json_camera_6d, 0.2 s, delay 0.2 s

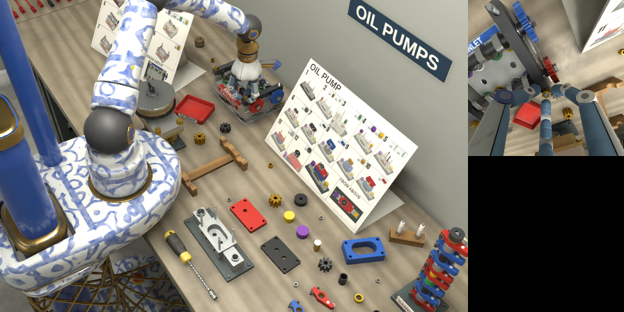R 36 -188 1671, -2 66 75, -43 67 -60, 21, tips 0 -18 147, 16 9 147, -16 9 147. Base. Camera 1236, 1 -67 -74
{"arm": {"position": [0.036, -0.188, 1.671], "rotation": [0.904, 0.329, -0.272, -0.427, 0.672, -0.605], "gripper": 0.021, "thumb": [0.000, -0.018, 0.147], "index": [0.016, 0.009, 0.147], "middle": [-0.016, 0.009, 0.147]}, "base": [0.000, 0.000, 0.000]}

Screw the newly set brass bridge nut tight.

{"arm": {"position": [0.037, -0.187, 1.672], "rotation": [1.000, 0.002, 0.020, 0.012, 0.744, -0.668], "gripper": 0.021, "thumb": [0.000, -0.019, 0.147], "index": [0.016, 0.009, 0.147], "middle": [-0.016, 0.009, 0.147]}, "base": [0.000, 0.000, 0.001]}
